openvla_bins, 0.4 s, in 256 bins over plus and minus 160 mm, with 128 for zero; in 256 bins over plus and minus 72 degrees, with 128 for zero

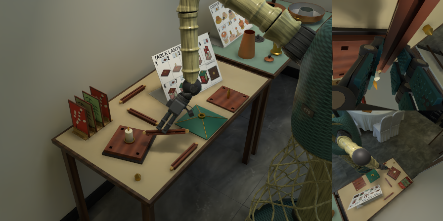R -13 78 1648, -56 81 19, -14 13 -98, 22. Base. Camera 1222, -1 -78 -63

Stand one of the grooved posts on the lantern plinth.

108 107 125 95 180 155 0 128 128 128
